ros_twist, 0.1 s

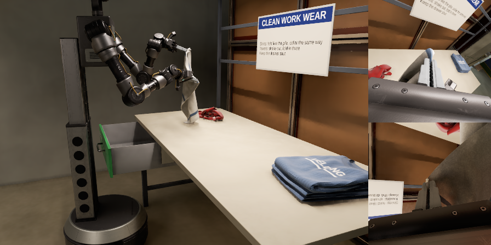R 632 -18 1137, 81 49 -32, -58 75 -33, 3. L 590 111 1327, 82 -47 -34, -37 -87 32, 3. Base. Camera 261 -1898 1340, 15 96 -24, 99 -16 -1

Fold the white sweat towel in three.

right_twist: {linear: {x: 0.008, y: -0.035, z: 0.064}, angular: {x: -0.39, y: -0.24, z: 0.04}}
right_gripper: {position: 0.000}
left_twist: {linear: {x: 0.000, y: 0.035, z: 0.008}, angular: {x: -0.41, y: 0.20, z: 0.45}}
left_gripper: {position: 0.000}
cmd_vel: {linear: {x: 0.000, y: 0.000}, angular: {z: 0.00}}
